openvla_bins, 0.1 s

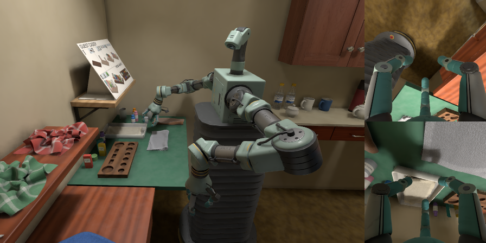R -231 2 1416, -41 84 36, -20 30 -93, 62, tips 0 -39 147, 34 19 147, -33 20 147. L 55 315 761, -3 90 43, -44 37 -82, 60, tips 0 38 146, 33 -19 146, -33 -19 146. Base. Camera 1511, 4 -90 -43

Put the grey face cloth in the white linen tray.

133 129 128 122 139 127 111 128 128 128 128 128 128 128 128 128 128 128 128 128 128 128 107 128 128 128 128 128 128 128 128 128 128 128 128
